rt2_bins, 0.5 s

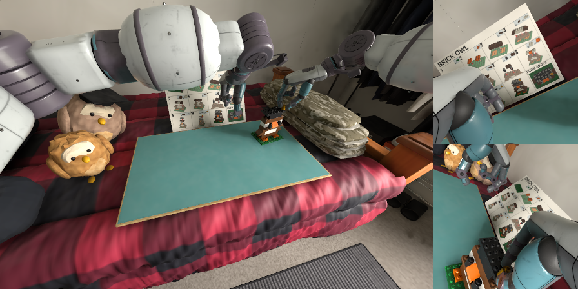R 776 -391 191, 8 14 -99, 52 84 16, 1, tips 21 44 153, 24 75 154, 9 56 78. L 748 -145 207, 1 0 -100, -98 -22 -1, 38, tips 22 -18 143, 22 -98 145, 9 -54 93. Camera 262 -13 482, 73 -12 -68, -16 -99 0

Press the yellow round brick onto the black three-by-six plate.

0 127 127 130 129 126 128 255 128 128 128 128 128 128 128 128 128 128 128 128 128 128 128 174 128 128 128 128 128 128 128 128 128
